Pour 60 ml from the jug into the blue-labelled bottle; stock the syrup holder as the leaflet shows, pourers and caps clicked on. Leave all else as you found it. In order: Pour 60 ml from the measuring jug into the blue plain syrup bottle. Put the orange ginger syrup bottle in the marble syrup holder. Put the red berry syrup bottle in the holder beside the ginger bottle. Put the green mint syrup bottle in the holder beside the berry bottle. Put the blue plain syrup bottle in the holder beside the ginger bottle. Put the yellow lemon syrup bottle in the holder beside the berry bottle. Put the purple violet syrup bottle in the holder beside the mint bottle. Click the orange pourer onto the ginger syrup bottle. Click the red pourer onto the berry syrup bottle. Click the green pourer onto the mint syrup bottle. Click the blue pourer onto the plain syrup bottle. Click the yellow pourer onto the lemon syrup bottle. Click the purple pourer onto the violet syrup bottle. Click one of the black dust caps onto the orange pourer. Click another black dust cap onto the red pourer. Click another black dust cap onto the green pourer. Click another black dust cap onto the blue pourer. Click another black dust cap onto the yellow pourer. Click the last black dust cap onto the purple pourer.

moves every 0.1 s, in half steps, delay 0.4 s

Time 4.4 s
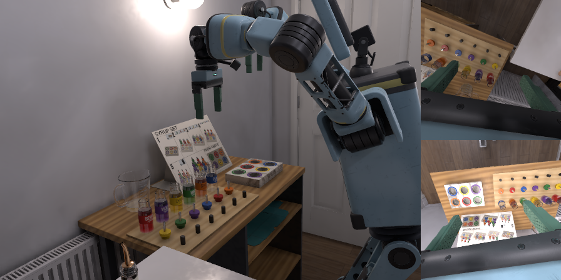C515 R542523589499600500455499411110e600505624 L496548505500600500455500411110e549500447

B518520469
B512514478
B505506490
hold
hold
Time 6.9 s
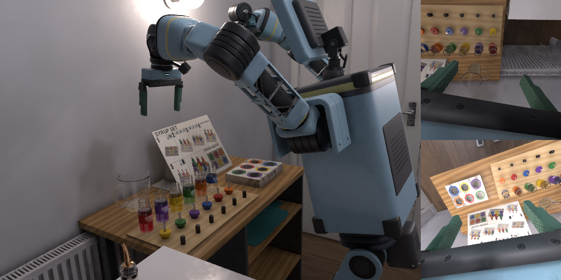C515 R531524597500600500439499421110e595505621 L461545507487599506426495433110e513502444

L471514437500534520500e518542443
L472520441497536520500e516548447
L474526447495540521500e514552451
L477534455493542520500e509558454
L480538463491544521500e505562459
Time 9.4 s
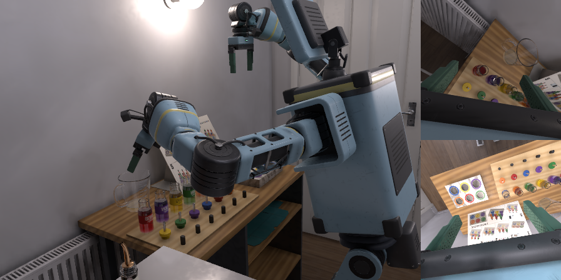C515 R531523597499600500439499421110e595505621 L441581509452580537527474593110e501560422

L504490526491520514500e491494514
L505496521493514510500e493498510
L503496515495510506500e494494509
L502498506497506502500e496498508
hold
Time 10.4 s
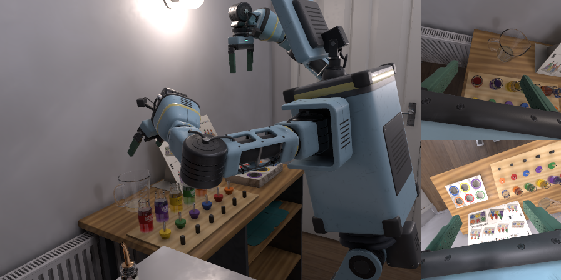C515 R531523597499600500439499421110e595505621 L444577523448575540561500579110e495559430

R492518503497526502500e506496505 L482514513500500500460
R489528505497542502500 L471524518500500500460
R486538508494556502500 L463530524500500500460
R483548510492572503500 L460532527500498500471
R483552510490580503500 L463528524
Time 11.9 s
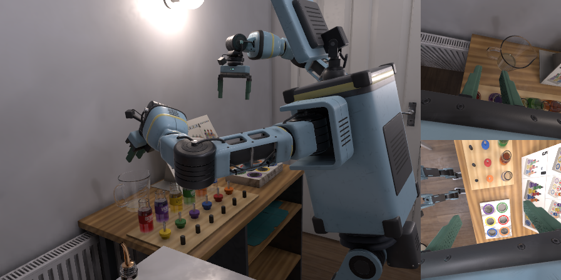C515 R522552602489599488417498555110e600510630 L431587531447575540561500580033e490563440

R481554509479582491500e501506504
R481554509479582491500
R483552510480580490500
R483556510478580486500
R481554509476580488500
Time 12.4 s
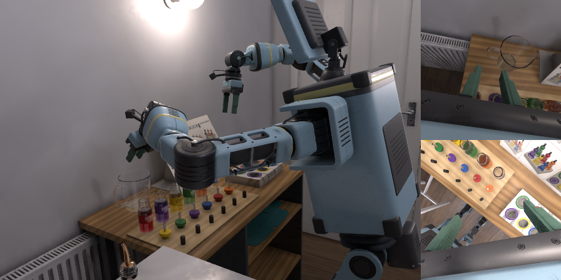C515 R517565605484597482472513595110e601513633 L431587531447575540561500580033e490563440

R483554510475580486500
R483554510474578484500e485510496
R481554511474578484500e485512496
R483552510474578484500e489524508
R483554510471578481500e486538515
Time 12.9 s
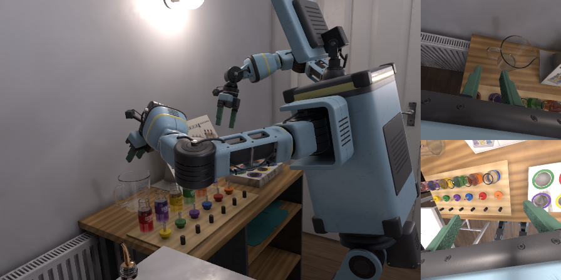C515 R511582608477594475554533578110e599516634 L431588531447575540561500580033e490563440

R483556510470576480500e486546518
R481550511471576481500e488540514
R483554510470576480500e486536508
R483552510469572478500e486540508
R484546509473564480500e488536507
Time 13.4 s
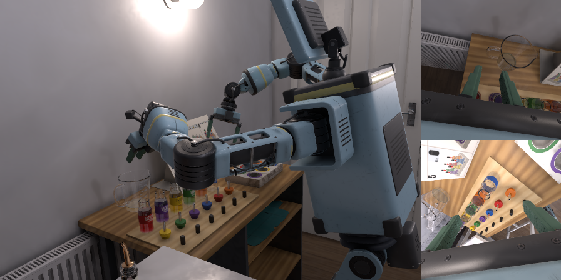C515 R507597611472591469594532510110e595522635 L431588531448575540561500580033e490563440

R488540507478552484500
R491526504482538489500e495522504
R496518501487524492500e498522507
Re502514506
R500504500
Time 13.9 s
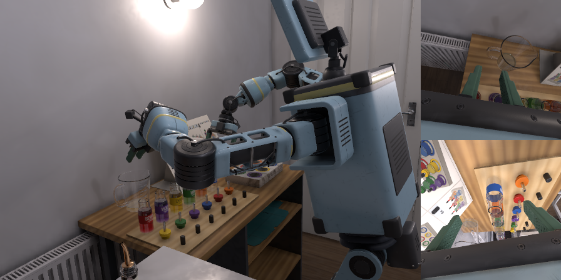C515 R502609613468588465585510448110e592533638 L431588531447575540560500580033e490563440

hold
hold
hold
L489522505502498503500
L478546514504498505500
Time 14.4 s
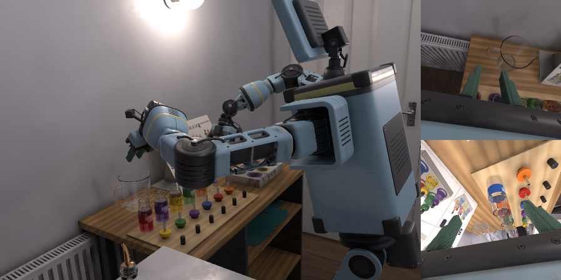C515 R501613614466586463574500432110e591537639 L431587531447575540561500580033e490562440

L468568521503498508500
L463576524504496509500
R500500500500502500500 L463582524507496510500
L463580524507498510500
L462576523506498508500
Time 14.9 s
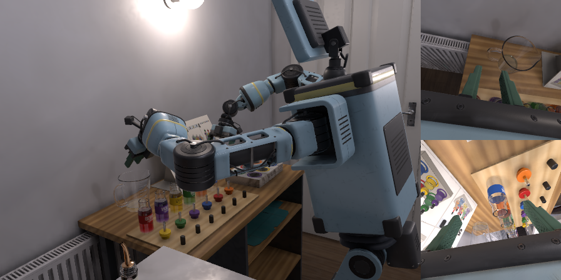C515 R501613614466586463574500432110e591537639 L429593533446574541560500580033e490564441

L462568523505496506500e491526531
L468554521504498505500
L473540520502500503500
L471530518
R500500500 L473532517501498502500
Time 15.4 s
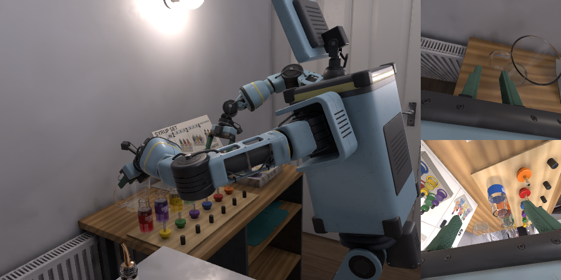C515 R501613614466586463573500432110e591537639 L418616540439567543557500582033e488574447

L471532518
L470530520
L473528517
L478522514
L487512509
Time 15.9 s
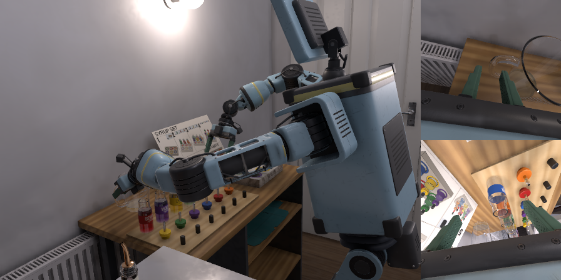C515 R501613614466586463573500432110e591537639 L410626545437564543556500583033e486579456

hold
hold
L500500500500500500467
hold
L500500500
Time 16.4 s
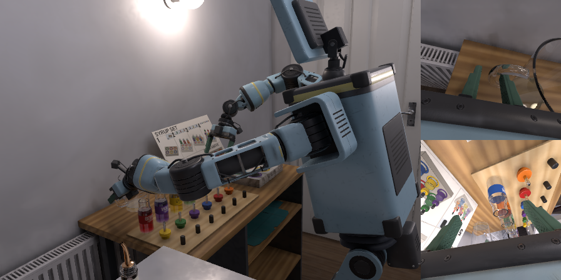C515 R501613614466586463573500432110e591537639 L405632549437564543556500583033e485582465

hold
hold
hold
hold
hold
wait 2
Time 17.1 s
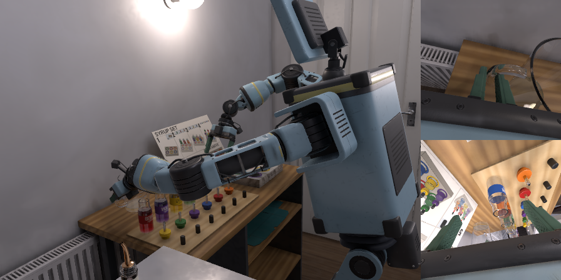C515 R501613614466586463573500432110e591537639 L405632549437564543556500583016e485582465

L498502497
hold
hold
L498486497
L497468500496500505500
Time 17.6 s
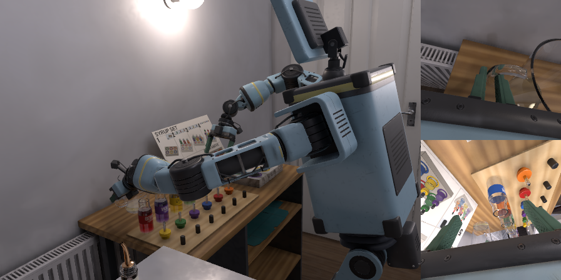C515 R501613614466586463573500432110e591537639 L405632549437564544556498583016e485582465

L497444500
L499426506504502505500
L503408510505506506500
L513402521505512506500
L518410529501518509500
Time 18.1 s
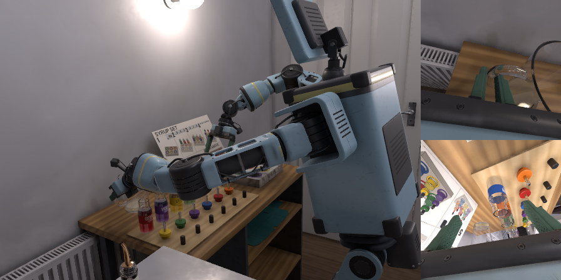C515 R501613614466586463573500432110e591537639 L404629549437564543556500583015e485581464

L523426535498522511500
L529446540495524514500
L531456542494524512500
L535464544494524509500
L535464544495524511500
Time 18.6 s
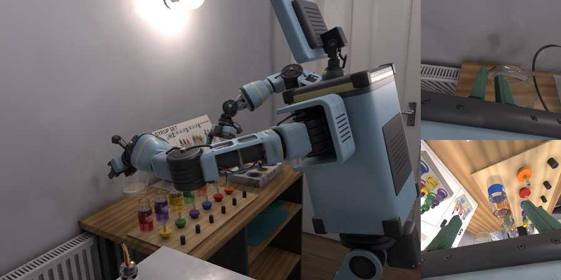C515 R501613614466586463573500432110e591537639 L405610552435561547562506578015e484573462

L539466546495526511500
L539466546493524510500
L543466548494524509500
L546468550495524511500
L549470546492522513500
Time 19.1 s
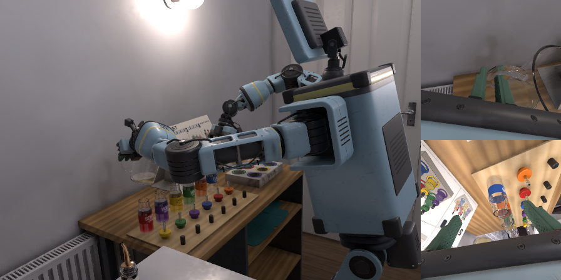C515 R501613614466586463573500432110e591537639 L413597563440557556576520561015e483569464

L553474546491520514500
L553476543492518516500
L555480539491516519500
L555484534493512520500e499482516
L553488528493508520500e499472516
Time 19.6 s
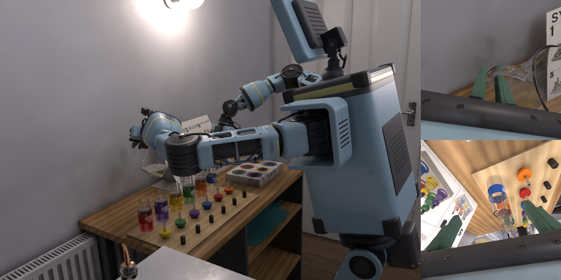C515 R501613614466586463573500432110e591537639 L426589577447555565585537538015e482565469

L553490526493508520500e499480516
L555498522491506521500e499494518
L553500518492504523500
L553500516495502524500
L555502514495500524500
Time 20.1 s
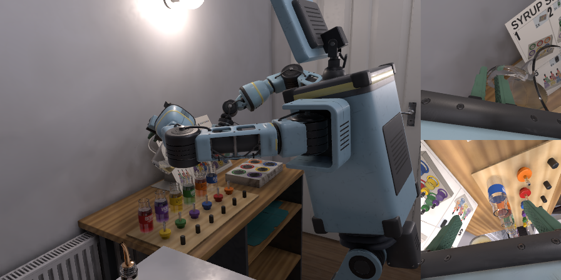C515 R501613614466586463573500432110e591537639 L438584586446551567580554524015e481561474

L552504514494500522500
L544504513493500517500
L533504508495500514500
L520500503499500508500
hold
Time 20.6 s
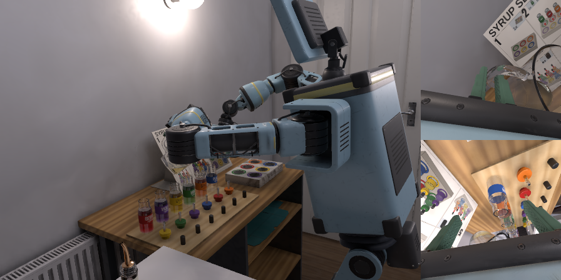C515 R501613614466586463573500432110e591537639 L454585592436541565564575516015e481562480

L500496500
L500498500500500500500
hold
hold
hold
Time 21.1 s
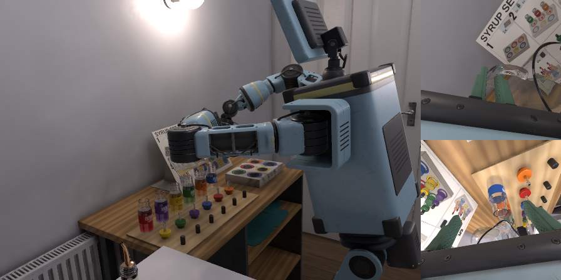C515 R501613614466586463573500432110e591537639 L461586594431536563555582513015e482563484

hold
hold
hold
hold
hold
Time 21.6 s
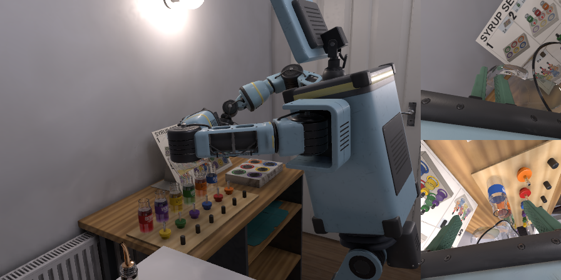C515 R501613614466586463573500432110e591537639 L461586594431536563555583513015e482563484

hold
L506492501501500504500
L510490503499500508500
L511488505498500507500
L510488503498498507500
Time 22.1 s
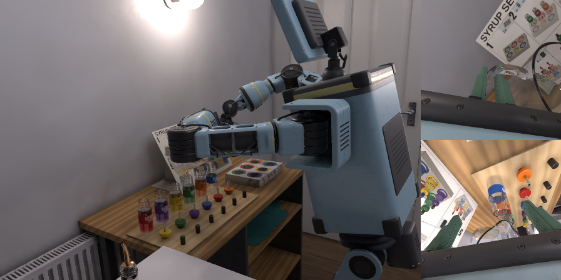C515 R501613614466586463573500432110e591537639 L461586594431536563555583513015e482563484

L510488503499498508500
L510488503499498508500
L511488505499500508500
L511488505499500508500
L510490503499500508500
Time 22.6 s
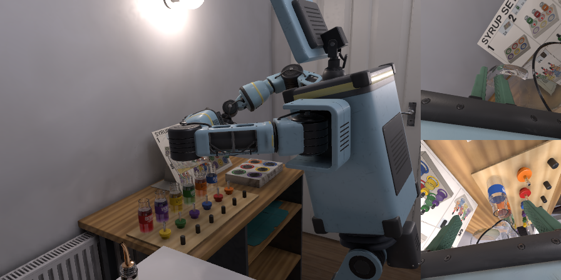C515 R501613614466586463573500432110e591537639 L463584595429533562550586511015e482562486

L510490503498498507500e501484512
Le501484509
L503494500501500502500
L499496498
hold
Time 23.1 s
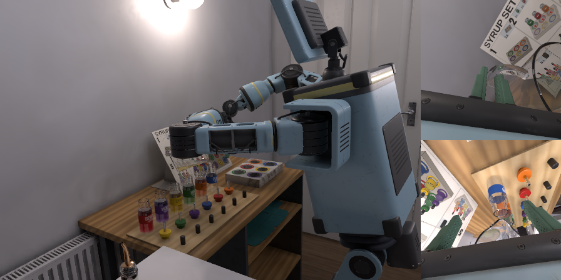C515 R501613614466586463573500432110e591537639 L465582596426529561543590510015e482561489

hold
hold
hold
hold
hold
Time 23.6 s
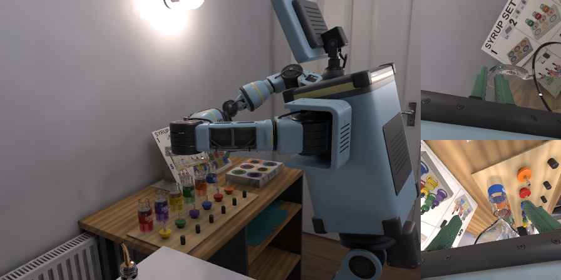C515 R501613614466586463573500432110e591537639 L466582596425528560541591509015e482560490

hold
L504494499500500503500
L506492501
L508492501501500504500
L507494500501500504500
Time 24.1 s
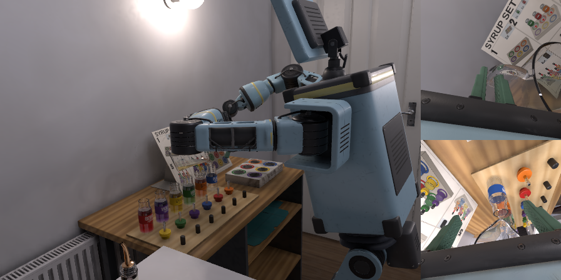C515 R501613614466586463573500432110e591537639 L466582596425528560541591509015e482560490

L507494500499500506500
L506492501
L506492501500500503500e501488504
L506494501500500503500e501484504
L504494499e501488504
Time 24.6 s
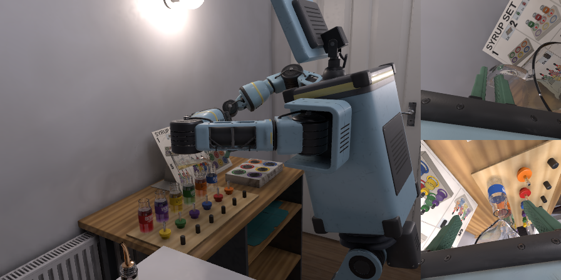C515 R501613614466586463573500432110e591537639 L467581596424526560539592509015e482559491

hold
L502496499501500502500
hold
hold
hold
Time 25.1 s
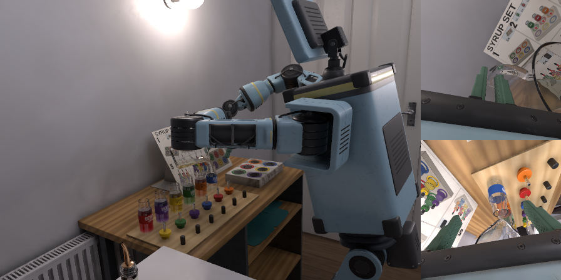C515 R501613614466586463573500432110e591537639 L468580597424524560536593508015e483557492

hold
hold
L503496500
hold
hold
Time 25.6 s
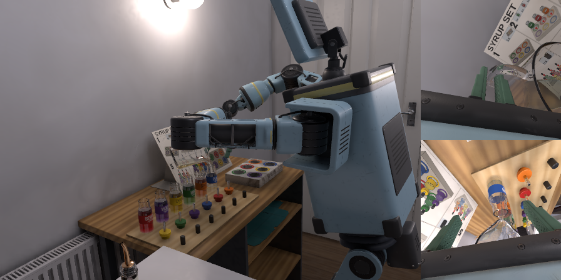C515 R501613614466586463573500432110e591537639 L468580597424524560536593508015e483557492

hold
hold
hold
hold
hold
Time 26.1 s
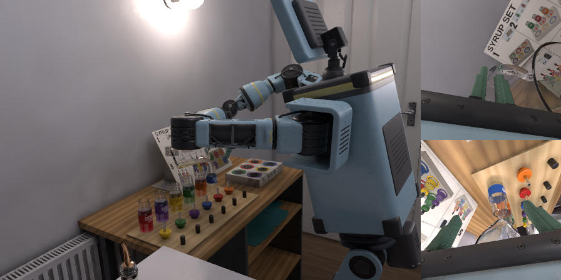C515 R501613614466586463573500432110e591537639 L468580597424524560536593508015e483557492

L500496500
hold
L503494500500500503500
L506494501
L506492501500500503500
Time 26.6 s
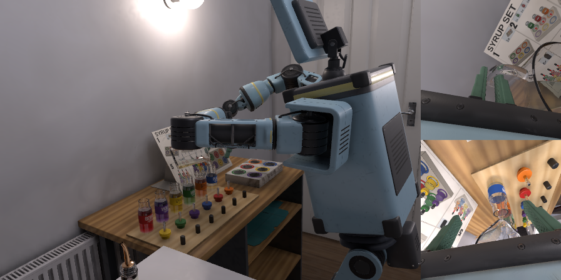C515 R501613614466586463573500432110e591537639 L468580597424524560536593508015e483557492

L504492499499500506500
L504492499
L504494499500500503500
hold
hold
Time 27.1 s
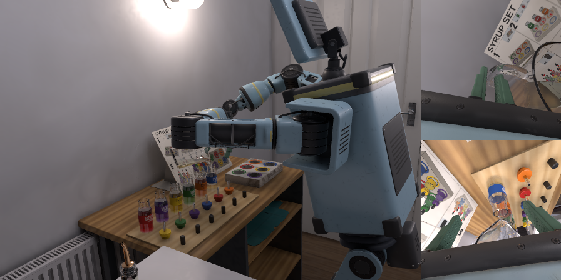C515 R501613614466586463573500432110e591537639 L469579597423523560534594508015e483556493

hold
hold
hold
hold
hold
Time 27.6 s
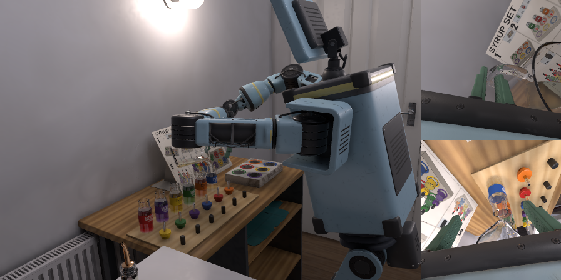C515 R501613614466586463573500432110e591537639 L469578597423522560532594507015e483556493

hold
hold
hold
hold
hold
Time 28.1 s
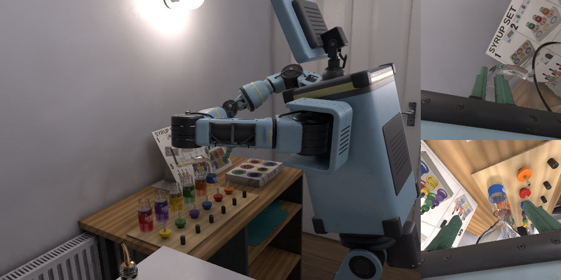C515 R501613614466586463573500432110e591537639 L469578597423522560532594507015e483556493

hold
hold
hold
hold
hold
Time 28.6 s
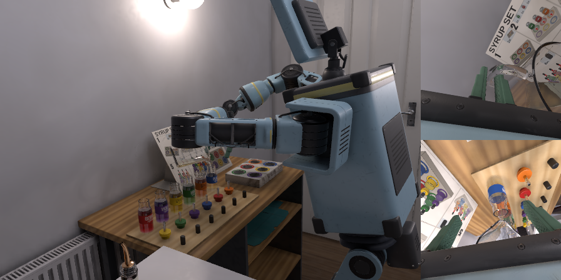C515 R501613614466586463573500432110e591537639 L469578597423522560532594507015e483556493

hold
hold
hold
hold
hold
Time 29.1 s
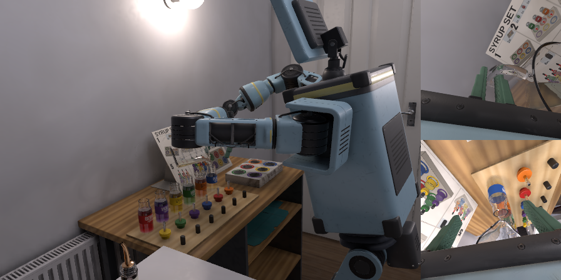C515 R501613614466586463573500432110e591537639 L469578597423522560532594507015e483556493

hold
hold
hold
hold
hold
